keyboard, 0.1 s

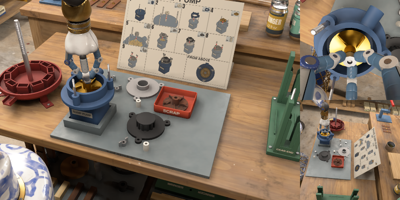R -179 557 814, 0 100 1, 95 0 -32, 15, tips 0 -16 146, 14 8 145, -11 11 145. Base. Camera 1530, 0 62 79, 100 -1 0

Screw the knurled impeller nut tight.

> thumb 0 -2 1 index 3 1 1 middle -2 3 1
